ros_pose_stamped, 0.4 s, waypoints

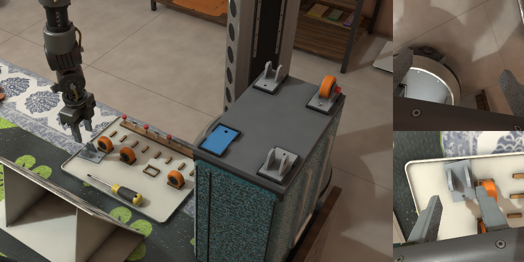R 104 -647 580, 0 0 -100, -77 64 0, 44. L 131 525 674, 0 0 -100, 100 4 0, 110. Base. Camera 1199 -598 1560, -70 20 -68, 27 96 0
right_pose: {position: {x: 0.1043, y: -0.6469, z: 0.5797}, orientation: {x: 0.425, y: -0.905, z: -0.001, w: 0.001}}
right_gripper: {position: 0.0444}
left_pose: {position: {x: 0.1306, y: 0.5246, z: 0.6736}, orientation: {x: 0.691, y: 0.723, z: -0.003, w: 0.001}}
left_gripper: {position: 0.1100}
base: {forward: 0.0000, left: 0.0000, turn_left: 0.000}

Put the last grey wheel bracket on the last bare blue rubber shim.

right_pose: {position: {x: 0.1043, y: -0.6459, z: 0.5188}, orientation: {x: 0.416, y: -0.909, z: 0.004, w: 0.000}}
left_pose: {position: {x: 0.1307, y: 0.5251, z: 0.6735}, orientation: {x: 0.691, y: 0.723, z: -0.003, w: 0.001}}
